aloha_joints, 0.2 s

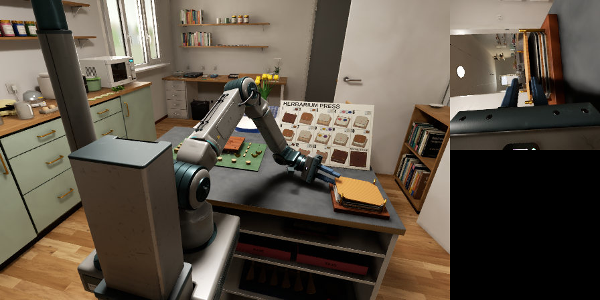R joints 10 58 -21 97 -75 68 56, 444 -433 68, -41 -90 -14, 0 15 -99, 22. Torso joints 515. Base. Camera -451 -258 560, 87 25 -42, 27 -96 -1
[0.182, 1.004, -0.372, 1.698, -1.318, 1.192, 0.985, 0.20, 0.515, 0.000, 0.000, 0.000]

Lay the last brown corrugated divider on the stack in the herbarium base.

[0.161, 1.002, -0.363, 1.698, -1.298, 1.212, 0.981, 0.20, 0.515, 0.000, 0.000, 0.000]
